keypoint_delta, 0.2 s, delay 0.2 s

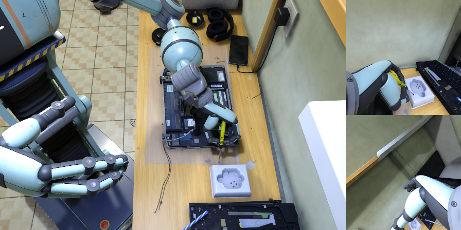R -104 322 184, 69 32 65, 67 8 -74, 96, tips 15 -12 123, 21 106 124, 4 106 125, -13 107 122. L 146 717 371, 0 81 -58, -100 0 -1, 1, tips 19 -35 106, 21 -55 108, 6 -45 62, -10 -43 56. Camera 814, 1 84 55, 100 -1 0

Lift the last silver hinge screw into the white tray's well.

R500500500 L533531501509476471500476472t501490494i500510494m500500500r500500500
